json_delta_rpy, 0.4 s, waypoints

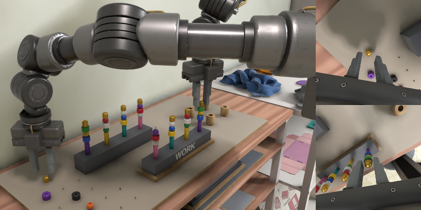R 419 142 151, 0 0 -100, -36 -93 0, 23. L 601 557 54, 0 0 -100, -77 -64 0, 28. Base. Camera -70 906 521, 60 -70 -39, -76 -65 0

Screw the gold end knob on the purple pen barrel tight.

{"right": {"position": {"x": 0.1, "y": -0.2, "z": 0.0}, "rotation": {"roll": 0.5, "pitch": 0.1, "yaw": 50.4}}, "left": {"position": {"x": 0.0, "y": 0.0, "z": -0.2}}, "base": {"forward": -0.7, "left": 0.0, "turn_left": 0.0}}
